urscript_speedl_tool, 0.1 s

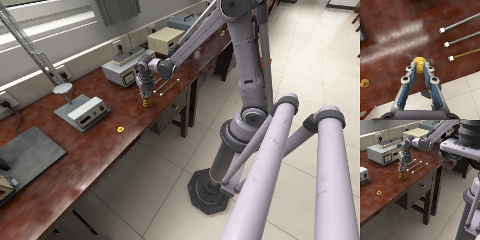R -187 503 601, -23 93 29, 79 0 61, 18. Camera 582, 0 77 64, 100 0 0

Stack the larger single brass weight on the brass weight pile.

speedl(in_tool([-0.005, -0.002, 0.016, 0.00, 0.00, 0.00]), a=5)
rq_move(255)
